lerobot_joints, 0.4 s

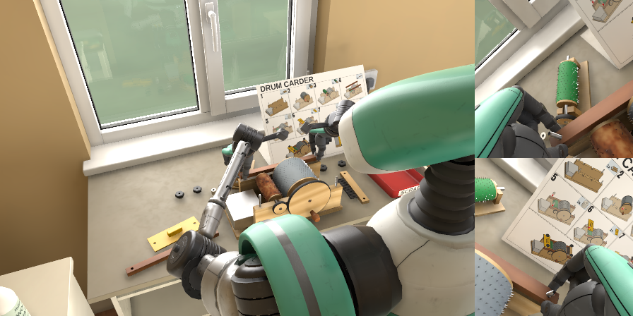R joints 76 43 -79 90 47 -66 55, 603 -169 967, 0 -1 -100, 100 -4 0, 3, tips 15 35 124, 15 62 125, 7 44 64, -10 41 57, -22 41 51. L joints 53 17 -45 85 21 -82 39, 605 76 965, -1 1 -100, -100 1 1, 4, tips 16 -33 124, 17 -60 126, 7 -45 63, -10 -42 56, -22 -41 51. Torso joints 316. Base. Camera -215 330 1655, 77 -23 -59, -32 -95 -5
{"right_j1.pos": 75.6, "right_j2.pos": 42.5, "right_j3.pos": -78.6, "right_j4.pos": 90.4, "right_j5.pos": 47.2, "right_j6.pos": -66.4, "right_j7.pos": 55.0, "right_grip.pos": 3, "right_thumb_x.pos": 14.7, "right_thumb_y.pos": 35.0, "right_thumb_z.pos": 124.0, "right_index_x.pos": 15.3, "right_index_y.pos": 62.2, "right_index_z.pos": 125.2, "right_middle_x.pos": 6.9, "right_middle_y.pos": 44.5, "right_middle_z.pos": 63.7, "right_ring_x.pos": -10.2, "right_ring_y.pos": 41.5, "right_ring_z.pos": 56.7, "right_little_x.pos": -21.6, "right_little_y.pos": 41.1, "right_little_z.pos": 51.2, "left_j1.pos": 52.5, "left_j2.pos": 17.4, "left_j3.pos": -44.6, "left_j4.pos": 84.6, "left_j5.pos": 21.0, "left_j6.pos": -82.3, "left_j7.pos": 39.3, "left_grip.pos": 5, "left_thumb_x.pos": 15.5, "left_thumb_y.pos": -33.1, "left_thumb_z.pos": 124.3, "left_index_x.pos": 16.9, "left_index_y.pos": -60.2, "left_index_z.pos": 125.9, "left_middle_x.pos": 6.7, "left_middle_y.pos": -44.9, "left_middle_z.pos": 62.6, "left_ring_x.pos": -10.2, "left_ring_y.pos": -41.6, "left_ring_z.pos": 56.3, "left_little_x.pos": -21.8, "left_little_y.pos": -41.3, "left_little_z.pos": 51.1, "t1.pos": 316.2, "forward.pos": 0.0, "left.pos": 0.0, "turn_left.pos": 0.0}

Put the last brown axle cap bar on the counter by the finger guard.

{"right_j1.pos": 76.3, "right_j2.pos": 42.6, "right_j3.pos": -77.9, "right_j4.pos": 90.9, "right_j5.pos": 48.0, "right_j6.pos": -67.6, "right_j7.pos": 54.6, "right_grip.pos": 0, "right_thumb_x.pos": 16.9, "right_thumb_y.pos": 53.0, "right_thumb_z.pos": 116.6, "right_index_x.pos": 18.6, "right_index_y.pos": 42.8, "right_index_z.pos": 118.2, "right_middle_x.pos": 6.9, "right_middle_y.pos": 45.4, "right_middle_z.pos": 62.7, "right_ring_x.pos": -10.4, "right_ring_y.pos": 41.7, "right_ring_z.pos": 56.6, "right_little_x.pos": -21.5, "right_little_y.pos": 42.1, "right_little_z.pos": 51.3, "left_j1.pos": 53.2, "left_j2.pos": 17.4, "left_j3.pos": -44.1, "left_j4.pos": 85.3, "left_j5.pos": 21.5, "left_j6.pos": -83.6, "left_j7.pos": 39.1, "left_grip.pos": 0, "left_thumb_x.pos": 17.5, "left_thumb_y.pos": -53.1, "left_thumb_z.pos": 117.3, "left_index_x.pos": 19.2, "left_index_y.pos": -38.5, "left_index_z.pos": 117.2, "left_middle_x.pos": 6.7, "left_middle_y.pos": -45.0, "left_middle_z.pos": 62.2, "left_ring_x.pos": -10.2, "left_ring_y.pos": -43.6, "left_ring_z.pos": 55.3, "left_little_x.pos": -21.1, "left_little_y.pos": -40.6, "left_little_z.pos": 51.5, "t1.pos": 316.2, "forward.pos": 0.0, "left.pos": 0.0, "turn_left.pos": 0.0}
